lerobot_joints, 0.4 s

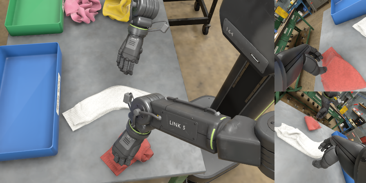R joints 108 66 -125 137 53 -43 48, 408 -164 922, 0 0 -100, 79 61 0, 40, tips 13 13 104, 17 66 105, 4 66 106, -10 66 102, -23 68 92. L joints 105 21 -125 96 72 -60 100, 553 80 893, -17 -5 -98, -94 -28 17, 26, tips 13 -20 104, 18 -59 105, 4 -59 105, -10 -59 102, -23 -61 92. Torso joints 703. Base. Camera 660 309 1626, -26 -46 -85, -89 46 3
{"right_j1.pos": 108.0, "right_j2.pos": 66.0, "right_j3.pos": -125.0, "right_j4.pos": 136.9, "right_j5.pos": 52.9, "right_j6.pos": -43.4, "right_j7.pos": 48.3, "right_grip.pos": 50, "right_thumb_x.pos": 12.8, "right_thumb_y.pos": 13.1, "right_thumb_z.pos": 104.5, "right_index_x.pos": 17.4, "right_index_y.pos": 65.7, "right_index_z.pos": 105.2, "right_middle_x.pos": 3.7, "right_middle_y.pos": 65.7, "right_middle_z.pos": 105.6, "right_ring_x.pos": -10.2, "right_ring_y.pos": 66.2, "right_ring_z.pos": 102.0, "right_little_x.pos": -23.5, "right_little_y.pos": 67.6, "right_little_z.pos": 91.8, "left_j1.pos": 105.5, "left_j2.pos": 20.8, "left_j3.pos": -125.5, "left_j4.pos": 96.0, "left_j5.pos": 71.8, "left_j6.pos": -60.4, "left_j7.pos": 99.8, "left_grip.pos": 33, "left_thumb_x.pos": 12.9, "left_thumb_y.pos": -20.1, "left_thumb_z.pos": 104.3, "left_index_x.pos": 17.8, "left_index_y.pos": -58.8, "left_index_z.pos": 105.2, "left_middle_x.pos": 3.6, "left_middle_y.pos": -59.2, "left_middle_z.pos": 105.4, "left_ring_x.pos": -10.3, "left_ring_y.pos": -59.0, "left_ring_z.pos": 101.8, "left_little_x.pos": -22.8, "left_little_y.pos": -60.8, "left_little_z.pos": 92.2, "t1.pos": 703.4, "forward.pos": 0.0, "left.pos": 0.0, "turn_left.pos": 0.0}

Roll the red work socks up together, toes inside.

{"right_j1.pos": 108.0, "right_j2.pos": 66.1, "right_j3.pos": -125.0, "right_j4.pos": 136.9, "right_j5.pos": 52.8, "right_j6.pos": -43.5, "right_j7.pos": 48.3, "right_grip.pos": 50, "right_thumb_x.pos": 12.9, "right_thumb_y.pos": 12.5, "right_thumb_z.pos": 104.5, "right_index_x.pos": 17.4, "right_index_y.pos": 65.7, "right_index_z.pos": 105.2, "right_middle_x.pos": 3.6, "right_middle_y.pos": 65.7, "right_middle_z.pos": 105.6, "right_ring_x.pos": -10.2, "right_ring_y.pos": 66.2, "right_ring_z.pos": 101.9, "right_little_x.pos": -23.4, "right_little_y.pos": 67.6, "right_little_z.pos": 91.8, "left_j1.pos": 106.5, "left_j2.pos": 21.0, "left_j3.pos": -126.3, "left_j4.pos": 99.7, "left_j5.pos": 66.9, "left_j6.pos": -60.7, "left_j7.pos": 103.6, "left_grip.pos": 50, "left_thumb_x.pos": 12.9, "left_thumb_y.pos": -11.1, "left_thumb_z.pos": 104.3, "left_index_x.pos": 17.9, "left_index_y.pos": -67.3, "left_index_z.pos": 105.1, "left_middle_x.pos": 3.6, "left_middle_y.pos": -67.7, "left_middle_z.pos": 105.4, "left_ring_x.pos": -10.3, "left_ring_y.pos": -67.6, "left_ring_z.pos": 101.9, "left_little_x.pos": -22.8, "left_little_y.pos": -69.8, "left_little_z.pos": 92.2, "t1.pos": 703.4, "forward.pos": 0.0, "left.pos": 0.0, "turn_left.pos": 0.0}
